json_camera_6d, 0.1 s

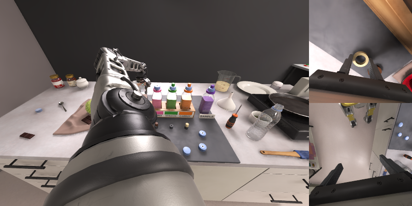R 308 109 -8, 0 80 60, -28 -58 77, 110. L -89 -52 788, -1 80 60, -90 26 -35, 43. Base. Head 74 37. Camera 463, 0 -80 -60
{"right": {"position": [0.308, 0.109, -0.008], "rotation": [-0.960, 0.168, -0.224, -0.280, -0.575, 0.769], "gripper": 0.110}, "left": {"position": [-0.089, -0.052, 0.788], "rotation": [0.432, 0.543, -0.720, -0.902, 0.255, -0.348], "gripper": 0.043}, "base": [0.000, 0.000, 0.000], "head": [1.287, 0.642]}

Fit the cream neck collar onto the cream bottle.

{"right": {"position": [0.308, 0.109, -0.008], "rotation": [-0.960, 0.168, -0.224, -0.280, -0.575, 0.769], "gripper": 0.110}, "left": {"position": [-0.090, -0.078, 0.764], "rotation": [0.447, 0.539, -0.714, -0.894, 0.264, -0.361], "gripper": 0.034}, "base": [0.000, 0.000, 0.000], "head": [1.285, 0.642]}
